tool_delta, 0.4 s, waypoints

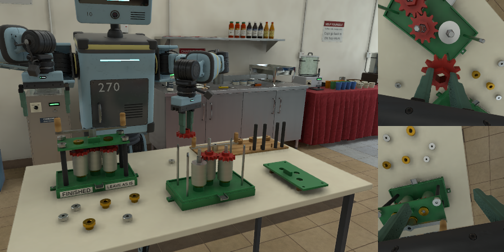R -444 213 930, 0 100 0, -92 0 -39, 110. L -6 297 1034, 0 100 0, -65 0 -76, 27. Base. Camera 540, 0 27 96, 100 -1 0

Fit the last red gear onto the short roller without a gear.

R500500500 L565506513500501522475 B500500500
